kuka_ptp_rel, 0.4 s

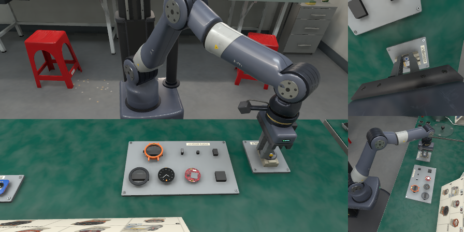R joints -32 43 52 0 84 -50, 536 297 39, 0 1 -100, -99 15 0, 19. Torso joints 284. Camera 861 -35 513, -71 16 -68, 19 98 4

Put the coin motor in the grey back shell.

PTP_REL {A1 0.34, A2 -1.02, A3 -1.35, A4 0.00, A5 2.37, A6 -0.32}
GRIP(18.7)
